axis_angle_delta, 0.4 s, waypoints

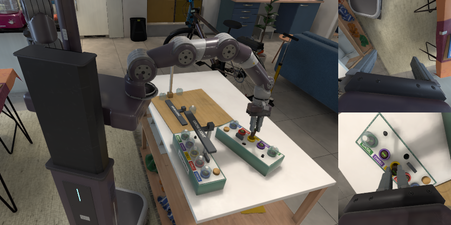R 221 -694 135, -23 -7 -97, -28 96 0, 17. L 337 462 295, 0 0 -100, 0 100 0, 94. Base. Camera -691 -436 803, 80 14 -58, 22 -97 6

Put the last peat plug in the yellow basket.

right position: 0.0 0.1 -3.4; rotation: -0.60 0.17 -0.78 0.2; gripper: 1.7
left position: 0.0 0.1 0.0; rotation: -0.59 -0.81 0.01 0.1
base: 0.0 0.0 0.0
